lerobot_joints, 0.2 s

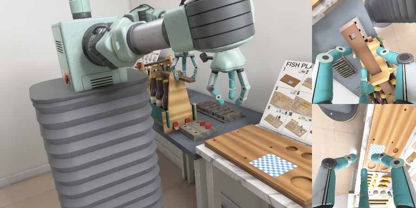R joints 131 80 -123 136 -115 104 -138, 328 -358 295, 7 3 -100, 94 -35 6, 38, tips 0 -27 147, 23 13 146, -23 14 147. L joints 103 23 -102 106 -106 99 -130, 439 65 276, -8 2 -100, -100 0 8, 62, tips 0 39 147, 34 -19 147, -34 -20 147. Torso joints 496. Base. Camera -157 -912 538, 39 87 -31, 89 -44 -11
{"right_j1.pos": 130.9, "right_j2.pos": 79.9, "right_j3.pos": -123.3, "right_j4.pos": 135.9, "right_j5.pos": -115.5, "right_j6.pos": 104.1, "right_j7.pos": -138.2, "right_grip.pos": 27, "right_thumb_x.pos": 0.0, "right_thumb_y.pos": -26.9, "right_thumb_z.pos": 146.8, "right_index_x.pos": 23.3, "right_index_y.pos": 13.4, "right_index_z.pos": 146.4, "right_middle_x.pos": -23.1, "right_middle_y.pos": 13.5, "right_middle_z.pos": 146.7, "left_j1.pos": 103.1, "left_j2.pos": 22.6, "left_j3.pos": -101.6, "left_j4.pos": 105.5, "left_j5.pos": -105.9, "left_j6.pos": 98.8, "left_j7.pos": -129.8, "left_grip.pos": 44, "left_thumb_x.pos": 0.0, "left_thumb_y.pos": 39.0, "left_thumb_z.pos": 146.9, "left_index_x.pos": 33.5, "left_index_y.pos": -19.3, "left_index_z.pos": 146.8, "left_middle_x.pos": -33.5, "left_middle_y.pos": -20.1, "left_middle_z.pos": 146.5, "t1.pos": 495.7, "forward.pos": 0.0, "left.pos": 0.0, "turn_left.pos": 0.0}

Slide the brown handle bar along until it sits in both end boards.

{"right_j1.pos": 130.9, "right_j2.pos": 79.9, "right_j3.pos": -123.3, "right_j4.pos": 135.9, "right_j5.pos": -115.5, "right_j6.pos": 104.1, "right_j7.pos": -138.3, "right_grip.pos": 27, "right_thumb_x.pos": 0.0, "right_thumb_y.pos": -26.8, "right_thumb_z.pos": 146.8, "right_index_x.pos": 23.5, "right_index_y.pos": 13.9, "right_index_z.pos": 146.4, "right_middle_x.pos": -23.2, "right_middle_y.pos": 13.5, "right_middle_z.pos": 146.7, "left_j1.pos": 103.1, "left_j2.pos": 22.5, "left_j3.pos": -101.6, "left_j4.pos": 105.5, "left_j5.pos": -105.8, "left_j6.pos": 98.9, "left_j7.pos": -129.9, "left_grip.pos": 41, "left_thumb_x.pos": 0.0, "left_thumb_y.pos": 38.1, "left_thumb_z.pos": 147.0, "left_index_x.pos": 32.1, "left_index_y.pos": -18.0, "left_index_z.pos": 147.0, "left_middle_x.pos": -32.3, "left_middle_y.pos": -18.9, "left_middle_z.pos": 146.7, "t1.pos": 495.6, "forward.pos": -0.1, "left.pos": -0.1, "turn_left.pos": 0.0}
